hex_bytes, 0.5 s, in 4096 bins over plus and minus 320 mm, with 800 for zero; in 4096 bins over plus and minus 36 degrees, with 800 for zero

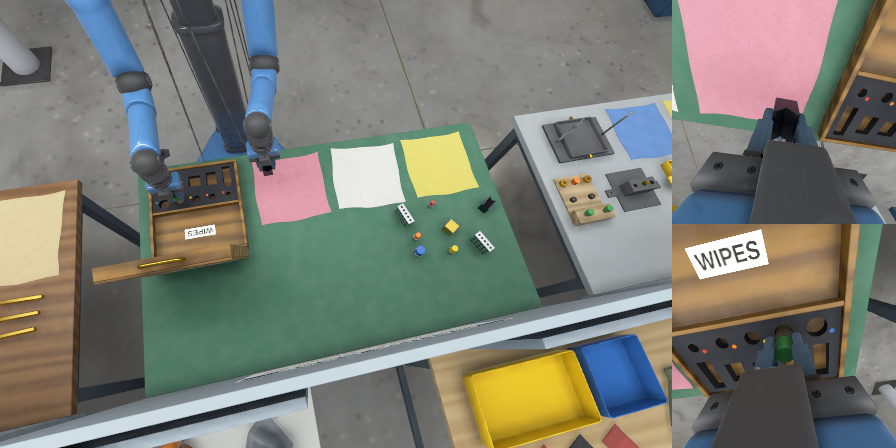R -456 1098 479, 0 100 0, -98 0 -21, 25. L -158 1048 582, 0 100 1, -98 0 -21, 32. Base. Camera 1166, 7 94 34, 100 -7 0

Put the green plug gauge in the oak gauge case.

8007FD82E800800800FFC800800800800800800FFB800800800
